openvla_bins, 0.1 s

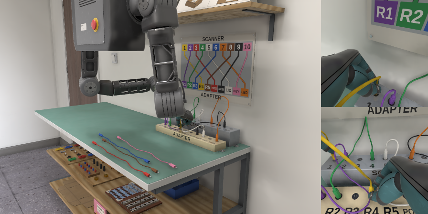R 109 95 1440, -22 70 68, 92 -9 38, 0, tips 15 38 124, 16 58 126, 7 45 63, -10 43 56. L 107 5 1597, 57 82 10, -11 20 -97, 0, tips 15 -36 125, 16 -54 126, 6 -44 74, -10 -40 66. Base. Camera 444, 0 -98 -20

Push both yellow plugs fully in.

128 128 128 128 128 128 0 128 128 128 128 128 128 128 128 128 128 128 128 128 128 128 128 128 128 1 128 122 126 129 134 126 128 128 126 128 128 127 128 128 128
